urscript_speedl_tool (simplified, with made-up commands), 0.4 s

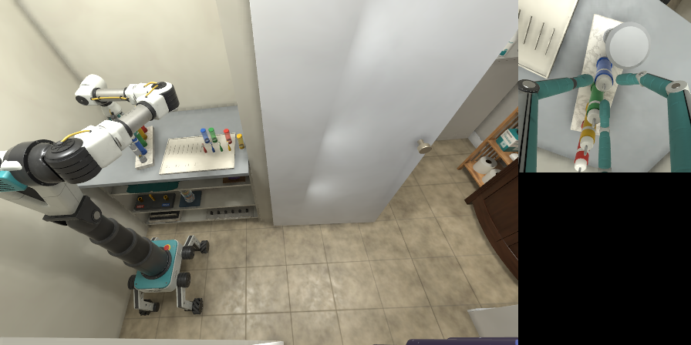R -771 817 897, 0 100 -1, -100 0 -1, 37, tips 0 -25 200, 21 12 199, -21 13 199. Base. Camera 998, -8 81 59, 100 9 0

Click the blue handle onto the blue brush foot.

speedl(in_tool([0.001, 0.000, 0.023, 0.00, 0.00, 0.00]), a=5)
rq_move(202)
set_thumb([0.000, 0.000, 0.000])
set_index([0.000, 0.000, 0.000])
set_middle([0.000, 0.000, 0.000])
set_base([0.000, 0.001, 0.000])
